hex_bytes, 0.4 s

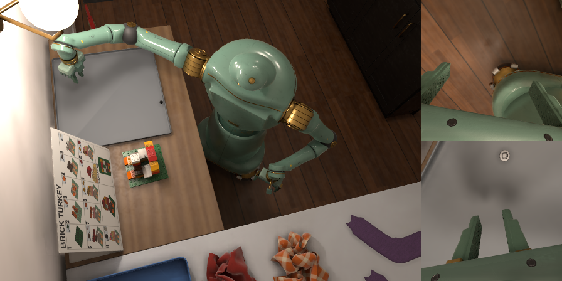R -449 1243 850, 1 100 -1, 41 0 91, 30. L 462 1628 516, 0 100 -1, -87 0 50, 110. Base. Camera 2122, 10 90 42, 99 -11 0

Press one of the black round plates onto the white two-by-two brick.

B019BD90C7F77EC658B97800800800800800800000800800800
